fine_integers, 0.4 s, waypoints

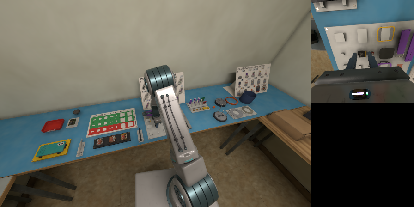R 526 64 28, 0 0 -100, 99 14 0, 33. Base. Camera 5 140 771, 71 -9 -70, -13 -99 0
52646,6398,2759,20611,23653,-1,3284,0,0,0

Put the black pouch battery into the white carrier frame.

52653,6408,2248,20599,23658,11,3284,-22,0,3
